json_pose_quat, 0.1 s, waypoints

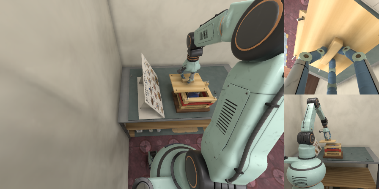R 468 -118 235, -10 -18 -98, 100 -2 -9, 27, tips 0 -20 151, 19 12 150, -19 13 150. Base. Camera 38 206 737, 54 -3 -84, -5 -100 0
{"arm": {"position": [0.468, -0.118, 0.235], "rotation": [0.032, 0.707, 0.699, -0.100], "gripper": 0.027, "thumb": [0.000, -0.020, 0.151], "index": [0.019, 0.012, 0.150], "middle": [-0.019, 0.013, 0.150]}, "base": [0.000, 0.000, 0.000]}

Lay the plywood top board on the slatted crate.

{"arm": {"position": [0.444, -0.157, 0.235], "rotation": [0.033, 0.705, 0.701, -0.099], "gripper": 0.012, "thumb": [0.000, -0.014, 0.149], "index": [0.018, 0.009, 0.149], "middle": [-0.019, 0.009, 0.149]}}
